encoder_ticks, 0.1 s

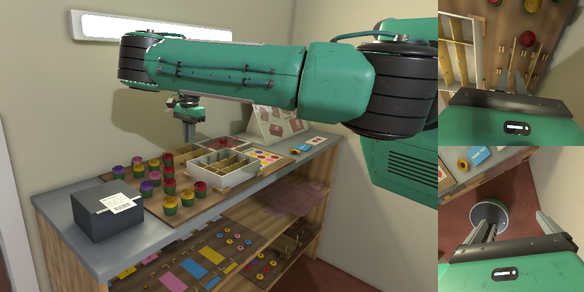R joints 143 80 -124 125 -73 100 -137, 412 -406 1074, 0 0 -100, 0 -100 0, 110. L joints 93 34 -102 79 -85 79 -32, 690 213 891, 0 -1 -100, 97 24 0, 14. Torso joints 592. Base. Camera -106 654 1195, 77 -55 -33, -57 -82 4
3673,2958,632,3465,1217,3185,493,110,3104,2433,884,2948,1076,2952,1686,14,592,0,0,2048

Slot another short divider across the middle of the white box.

3673,2958,632,3465,1217,3185,493,110,3102,2434,883,2949,1074,2949,1686,14,592,0,0,2048
